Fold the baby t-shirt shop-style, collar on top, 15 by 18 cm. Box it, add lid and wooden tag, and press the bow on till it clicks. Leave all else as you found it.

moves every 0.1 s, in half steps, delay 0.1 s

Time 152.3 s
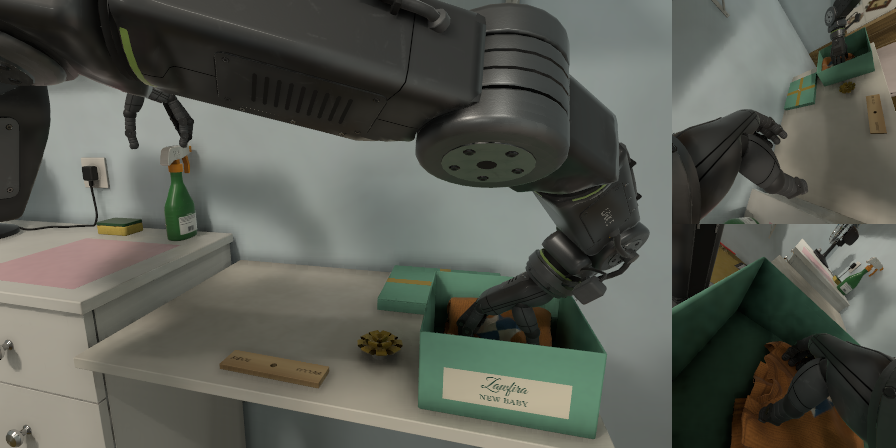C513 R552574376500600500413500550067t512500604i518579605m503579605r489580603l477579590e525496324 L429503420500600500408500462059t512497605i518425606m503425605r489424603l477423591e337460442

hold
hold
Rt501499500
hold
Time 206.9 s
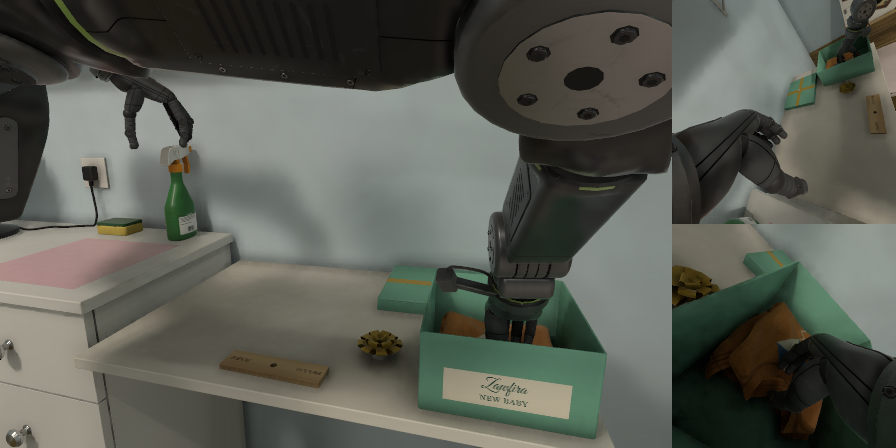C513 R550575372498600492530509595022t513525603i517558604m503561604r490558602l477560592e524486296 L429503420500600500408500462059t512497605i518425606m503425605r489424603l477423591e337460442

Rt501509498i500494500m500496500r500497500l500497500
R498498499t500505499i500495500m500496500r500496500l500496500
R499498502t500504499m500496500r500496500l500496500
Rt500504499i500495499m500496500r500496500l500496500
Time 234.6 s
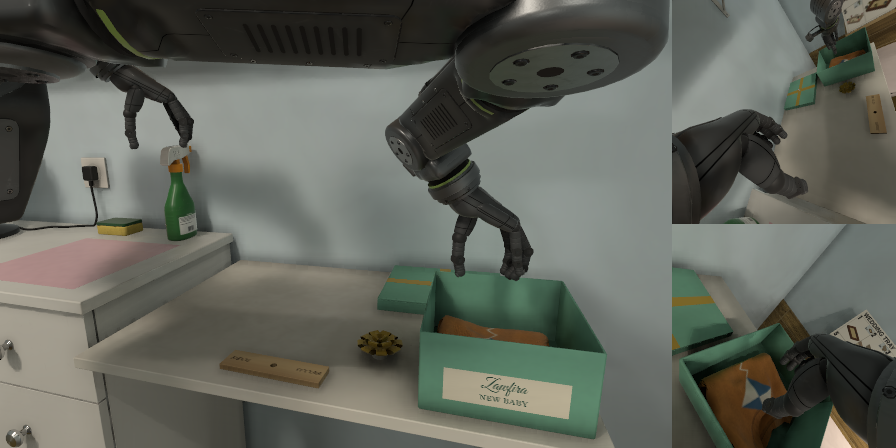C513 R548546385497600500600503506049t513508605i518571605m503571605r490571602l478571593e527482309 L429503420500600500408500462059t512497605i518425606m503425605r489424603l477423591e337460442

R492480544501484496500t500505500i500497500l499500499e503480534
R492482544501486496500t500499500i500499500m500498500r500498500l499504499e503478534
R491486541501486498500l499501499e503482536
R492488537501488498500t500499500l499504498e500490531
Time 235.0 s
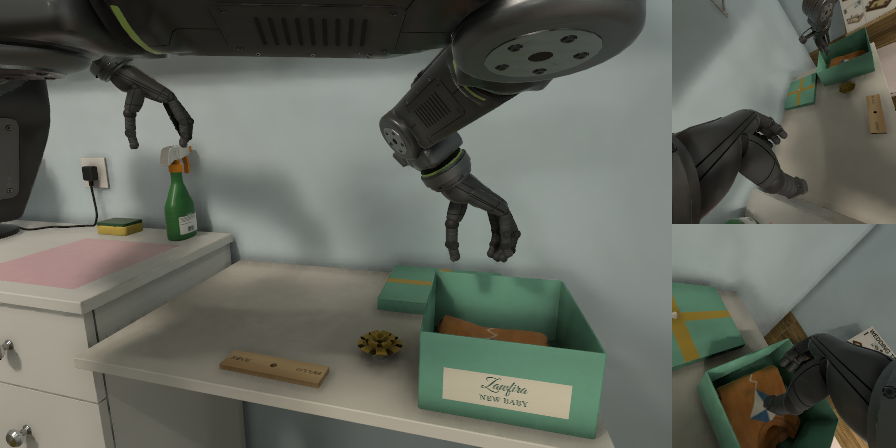C513 R547542393499600500599501515044t513512605i518568605m503569605r490569602l477570593e528479314 L429503420500600500408500462059t512497605i518425606m503425605r489424603l477423591e337460442

R493490533501490498500m500499500l500500499
R495492528501492498500l500499499
R495494517501494498500l499501499
Rl499502498
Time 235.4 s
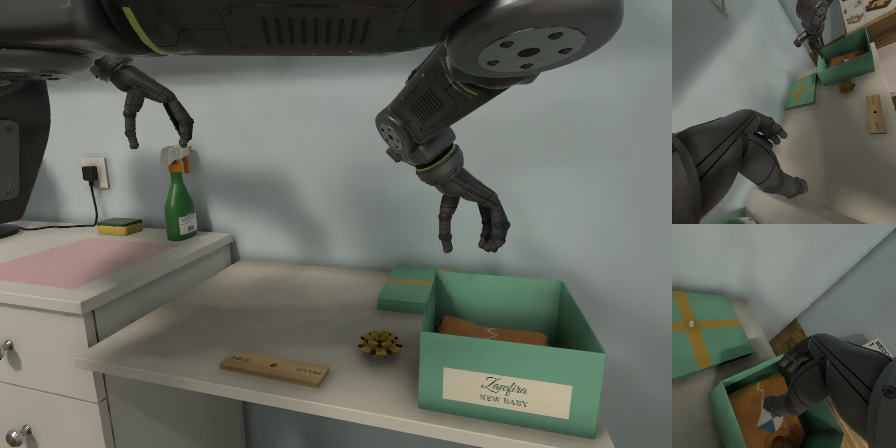C513 R547541398500600500598500521044t513511605i518568605m503568605r490569602l478567594e528478319 L429503420500600500408500462059t512497605i518425606m503425605r489424603l477423591e337460442

R498498501
hold
hold
hold
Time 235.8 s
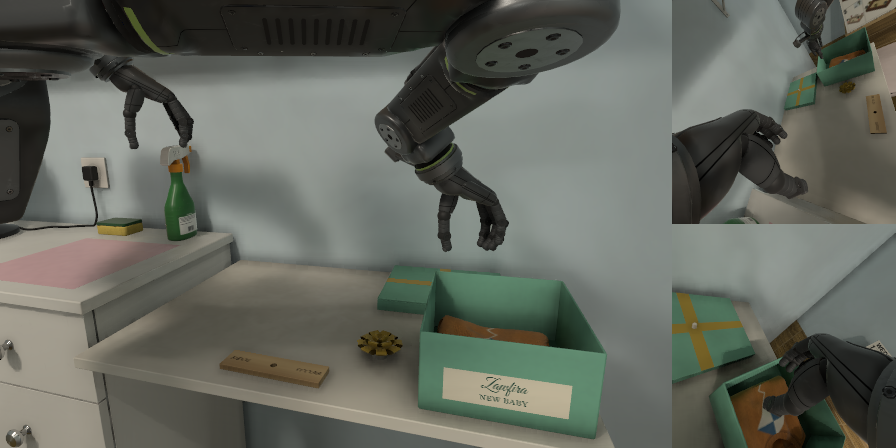C513 R546541399500600500598500522044t513511605i518568605m503568605r490569602l477570592e528478319 L429503420500600500408500462059t512497605i518425606m503425605r489424603l477423591e337460442

R497498510r500499500
R499500520501498498500r500498500l500499500
R500500531501496498500t500505500i500497500m500498500
R501502535501496498500t500502500i500498500l500498500
R499502541501494498500t500504500i500498500r500499500l500499500
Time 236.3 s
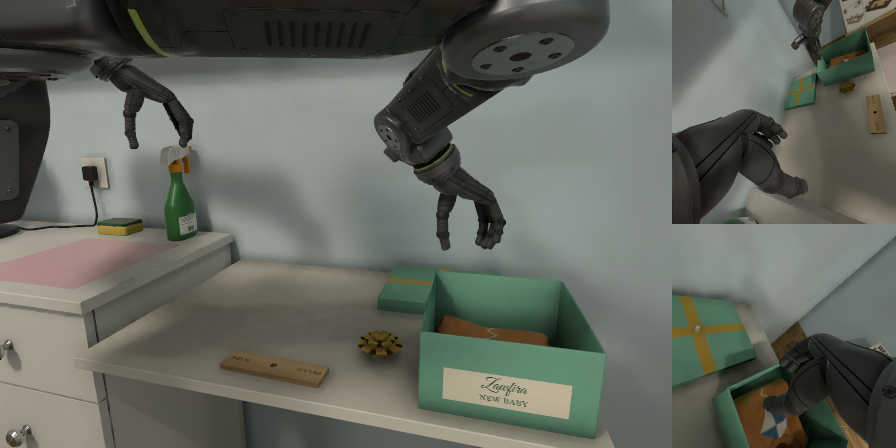C513 R547541403501600500597499523041t513513605i518567605m504567605r490567602l477569592e527478324 L429503420500600500408500462059t512497605i518425606m503425605r489424603l477423591e337460442

R500504546501494496500t500509498i500495499m500496499r500498500l500498500
R500506552501494496500t500501500i500499500m500499500
R500508554501494496500t500499500i500499500m500498500r500498500l500498500
R501510556503494497500
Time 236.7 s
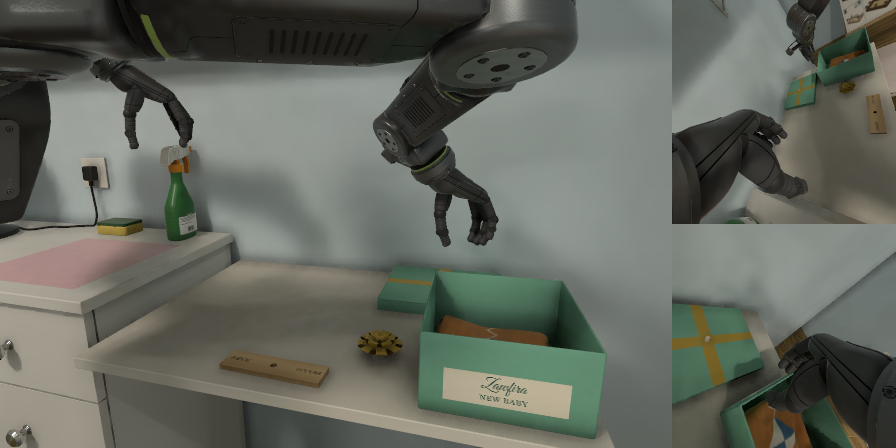C513 R547542411502600500597498526034t513518604i518564605m504564605r490565602l477567592e526479331 L429503420500600500408500462059t512497605i518425606m503425605r489424603l477423591e337460442

R501514558503492497500t500499500i500499500m500498500r500498500l500498500
R503516559502492494500t500505500i500498500m500499500e484510560
R503516559502492494500t500502500m500498500r500498500l500498500e481510561
R503518559503494495500t500504500i500498500e479512561
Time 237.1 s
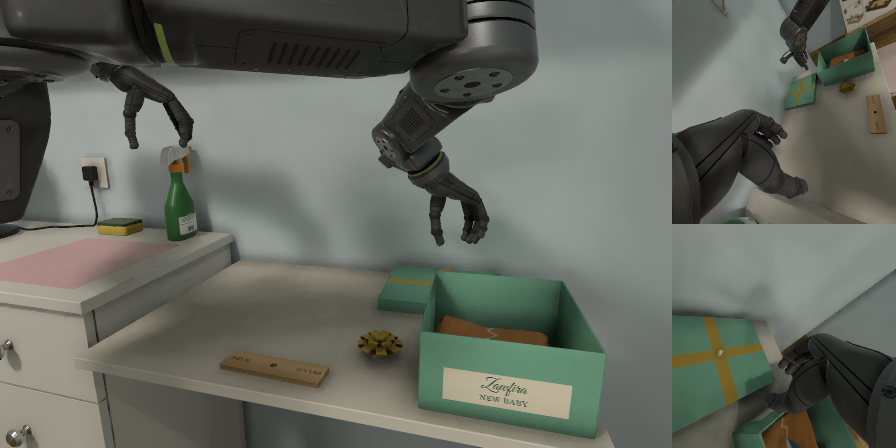C513 R548545420504600501595496530034t513516604i518563605m504563605r490564602l477565592e525481338 L429503420500600500408500462059t512497605i518425606m503425605r489424603l477423591e337460441

R503520559503494497500t500508498i500495499m500496499r500498500l500498500
R503526559503494497500t500499500i500499500m500499500
R503530557501492496500t500499500i500499500m500499500r500498500
R502534552501492496500t500496501l500499500
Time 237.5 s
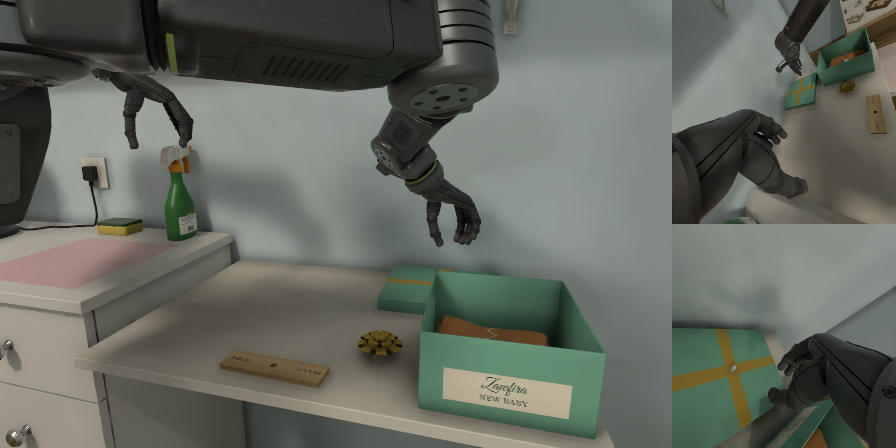C513 R549549430505600502594494533025t513522604i518559605m504560605r490562602l477563591e521483348 L429503420500600500408500462059t512497605i518425606m503425605r489424603l477423591e337460441

R502536546503494497500i500501500l500499500
R502536538503494497500t500505499i500498500m500499500
R502536532503496497500t500501500i500499500
R501536525
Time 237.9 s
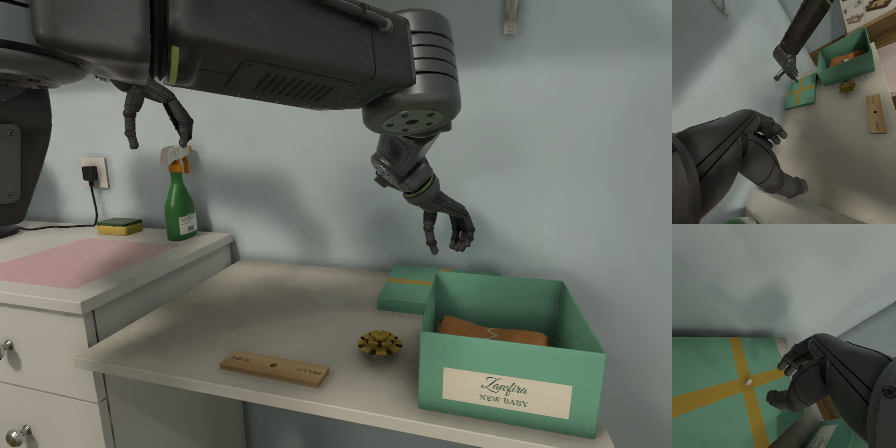C513 R549556440507600503592492537026t513521604i518560605m504560605r490560602l477562591e515489358 L429503420500600500408500462059t512497605i518425606m503425605r489424603l477423591e337460441

R499536518
R499532512
R500528508t500499500
hold
